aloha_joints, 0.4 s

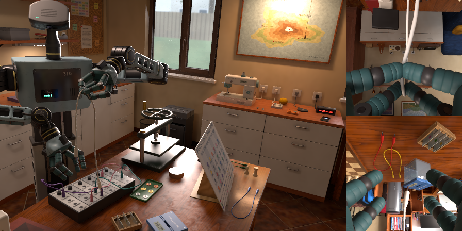R joints 83 45 -101 125 40 -57 -25, 479 -47 1001, 55 33 -77, -51 86 0, 47, tips 18 -32 131, 19 32 131, -19 32 131, -19 -32 131. L joints 96 40 -74 101 -85 49 94, 551 -14 1287, 44 -75 -50, 86 51 0, 0, tips 19 4 110, 19 -7 110, -19 -6 129, -19 7 129. Torso joints 777. Base. Camera 1401 -274 1509, -78 54 -30, 55 83 6
[1.677, 0.705, -1.288, 1.763, -1.480, 0.851, 1.641, 0.00, 0.019, 0.004, 0.110, 0.019, -0.007, 0.110, -0.019, -0.006, 0.129, -0.019, 0.007, 0.129, 1.447, 0.784, -1.770, 2.173, 0.698, -1.000, -0.442, 0.42, 0.018, -0.032, 0.131, 0.019, 0.032, 0.131, -0.019, 0.032, 0.131, -0.019, -0.032, 0.131, 0.777, 0.000, 0.000, 0.000]

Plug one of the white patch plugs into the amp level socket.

[1.677, 0.705, -1.288, 1.763, -1.481, 0.851, 1.641, 0.00, 0.019, -0.011, 0.097, 0.019, 0.015, 0.087, -0.019, -0.003, 0.128, -0.019, 0.003, 0.128, 1.449, 0.791, -1.770, 2.175, 0.701, -0.996, -0.447, 0.42, 0.018, -0.032, 0.131, 0.019, 0.032, 0.131, -0.019, 0.032, 0.131, -0.019, -0.032, 0.131, 0.777, 0.000, 0.000, 0.000]
